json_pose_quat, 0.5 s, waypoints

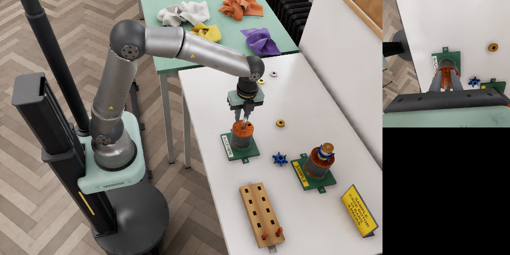R 508 -63 139, 0 0 -100, 100 -2 0, 22. Base. Camera 176 -701 976, 14 60 -79, 97 -23 0
{"arm": {"position": [0.508, -0.063, 0.139], "rotation": [0.000, -0.714, -0.700, 0.001], "gripper": 0.022}, "base": [0.000, 0.000, 0.000]}

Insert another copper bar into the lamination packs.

{"arm": {"position": [0.511, -0.095, 0.189]}}
